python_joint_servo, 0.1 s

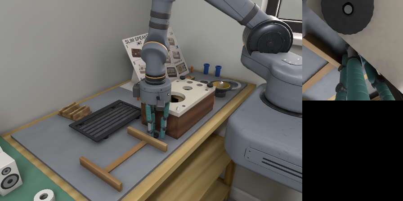R joints 42 -69 45 127 -1 10 23, 437 26 28, -1 0 -100, -1 -100 0, 32. Torso joints 855. Base. Camera 20 584 524, 55 -70 -47, -79 -62 0
arm.servo_j([0.736, -1.200, 0.790, 2.217, -0.009, 0.166, 0.402])
arm.gripper.move(0.032)
torso.move(0.855)
base.move(0.000, 0.000, 0.000)

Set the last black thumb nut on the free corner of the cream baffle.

arm.servo_j([0.736, -1.199, 0.790, 2.216, -0.009, 0.168, 0.400])
arm.gripper.move(0.019)
